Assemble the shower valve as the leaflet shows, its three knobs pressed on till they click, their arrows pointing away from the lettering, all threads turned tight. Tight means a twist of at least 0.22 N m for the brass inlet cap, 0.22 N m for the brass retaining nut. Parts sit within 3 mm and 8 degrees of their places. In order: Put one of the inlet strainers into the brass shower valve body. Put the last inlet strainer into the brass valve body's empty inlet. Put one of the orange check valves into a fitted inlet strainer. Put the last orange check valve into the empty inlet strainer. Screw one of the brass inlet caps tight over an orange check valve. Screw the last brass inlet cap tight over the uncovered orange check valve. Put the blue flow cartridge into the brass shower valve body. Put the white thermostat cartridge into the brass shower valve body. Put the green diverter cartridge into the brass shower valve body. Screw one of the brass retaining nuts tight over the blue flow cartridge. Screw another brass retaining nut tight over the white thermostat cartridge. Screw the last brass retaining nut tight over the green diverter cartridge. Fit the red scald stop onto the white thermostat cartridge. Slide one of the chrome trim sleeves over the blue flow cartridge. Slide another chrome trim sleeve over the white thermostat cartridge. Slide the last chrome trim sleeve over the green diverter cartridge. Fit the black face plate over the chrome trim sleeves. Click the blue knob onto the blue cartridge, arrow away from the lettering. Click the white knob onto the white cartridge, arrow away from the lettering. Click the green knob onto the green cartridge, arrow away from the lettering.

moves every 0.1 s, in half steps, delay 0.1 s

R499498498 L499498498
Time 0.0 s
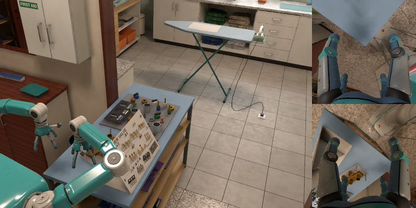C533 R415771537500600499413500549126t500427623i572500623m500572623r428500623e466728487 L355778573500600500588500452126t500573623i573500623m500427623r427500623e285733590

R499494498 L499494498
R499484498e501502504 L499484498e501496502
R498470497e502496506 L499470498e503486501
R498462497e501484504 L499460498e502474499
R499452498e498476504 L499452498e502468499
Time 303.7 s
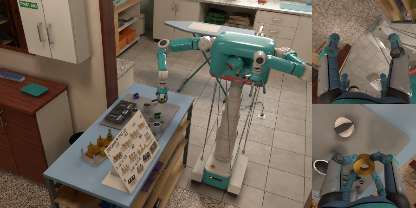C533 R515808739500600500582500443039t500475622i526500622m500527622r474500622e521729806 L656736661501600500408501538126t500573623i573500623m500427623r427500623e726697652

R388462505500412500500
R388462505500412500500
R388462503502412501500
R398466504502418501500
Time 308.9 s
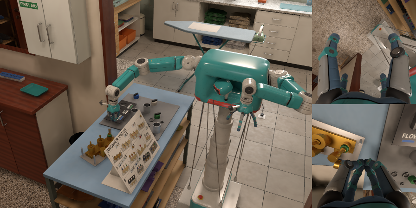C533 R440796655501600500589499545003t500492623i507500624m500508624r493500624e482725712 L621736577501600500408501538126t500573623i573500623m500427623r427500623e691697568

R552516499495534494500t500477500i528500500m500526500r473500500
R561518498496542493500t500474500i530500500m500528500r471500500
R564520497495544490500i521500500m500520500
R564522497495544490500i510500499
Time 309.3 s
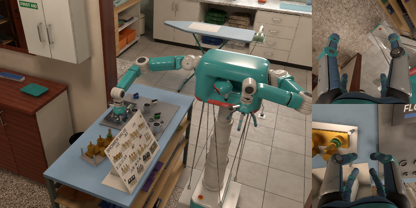C533 R453801654506600496598495517054t500466623i534500624m500533624r467500624e483726717 L621736577501600500408501538126t500573623i573500623m500427623r427500623e691697568

R561522498497542489500m500503500r496500500
R553518497497536491500
R536510498498524493500
R515502500t500501500i499500500r501500500
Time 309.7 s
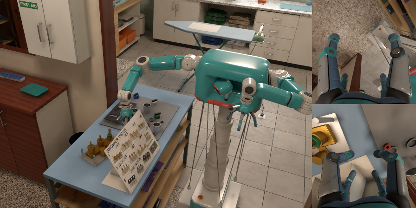C533 R464805654511599492599489492060t500463623i537500623m500537624r463500624e484727721 L621736577501600500408501538126t500573623i573500623m500427623r427500623e691697568

R504498501m500499500
R502498501500500500500
hold
R499498502
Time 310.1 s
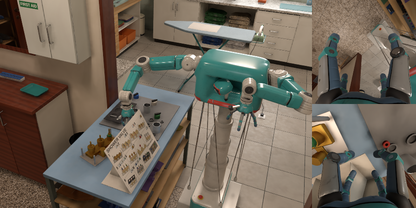C533 R464805654511599492599488491059t500464623i536500623m500536624r464500624e484727721 L621736577501600500408501538126t500573623i573500623m500427623r427500623e691697568

B505500500
B517500500
B531500500
B543500500
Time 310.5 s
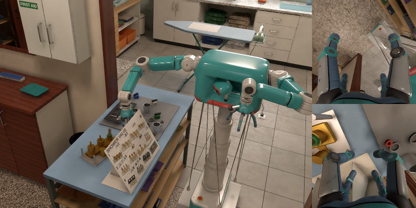C533 R462805648511599491599488491058t500464623i536500623m500536624r464500624e481727714 L618736571500600499408501539126t500573623i573500623m500427623r427500623e688697561

B550500500
B554500500
B552500500
B544500500
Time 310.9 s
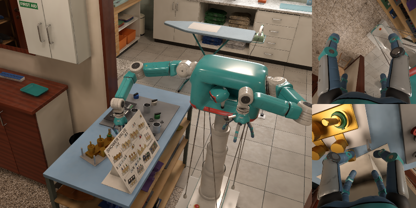C533 R454805629511599492599488491058t500464623i536500623m500536624r464500624e475727699 L610736552501600500408501538126t500573623i573500623m500427623r427500623e681697546

B531500500
B516500500
hold
hold
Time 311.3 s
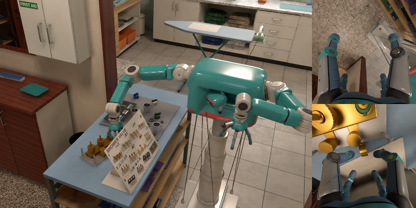C533 R450805620511599492599488490058t500464623i536500623m500536624r464500624e470727687 L606736542501600500408501539126t500573623i573500623m500427623r427500623e676697533

hold
hold
hold
hold
